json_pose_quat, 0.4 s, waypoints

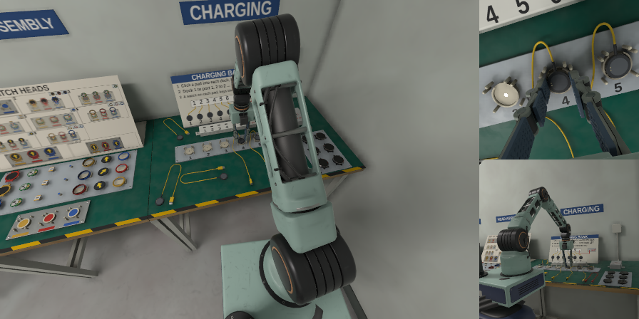R 589 52 36, 2 -1 -100, 12 -99 1, 32. Base. Camera -8 127 650, 60 -7 -79, -11 -99 0
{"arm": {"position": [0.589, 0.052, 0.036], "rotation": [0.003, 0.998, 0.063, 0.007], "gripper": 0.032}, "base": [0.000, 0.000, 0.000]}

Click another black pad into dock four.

{"arm": {"position": [0.589, 0.052, 0.034], "rotation": [0.002, 0.998, 0.063, 0.005], "gripper": 0.043}}
